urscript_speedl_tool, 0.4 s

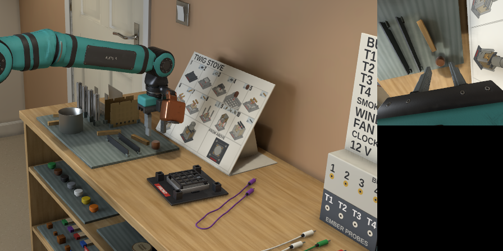R -74 723 1797, 0 100 0, 84 0 54, 44. Base. Camera 795, 2 36 93, 100 -4 0

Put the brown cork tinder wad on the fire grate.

speedl(in_tool([-0.001, 0.000, 0.011, 0.00, 0.00, 0.00]), a=5)
rq_move(154)
set_base([0.000, 0.000, 0.000])
